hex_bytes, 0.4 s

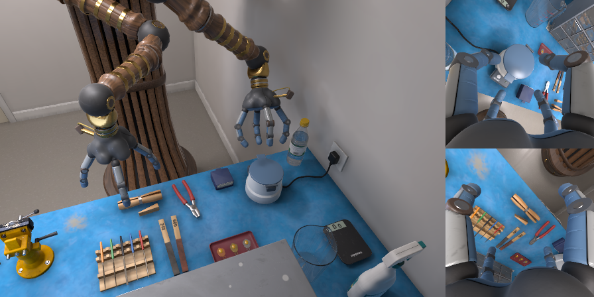R -298 739 605, 0 100 0, 94 0 34, 195, tips 0 -110 179, 109 0 179, 0 109 179, -109 0 179. L 159 733 756, 11 74 -66, 13 -67 -73, 112, tips 0 66 179, 65 0 179, 0 -65 179, -65 0 179. Camera 920, 2 72 70, 100 -2 0

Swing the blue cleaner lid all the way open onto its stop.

7FF8008318008008000008008008008008008008008008008008008008077DF82C8008008006D6800800800800800800800800800800800800
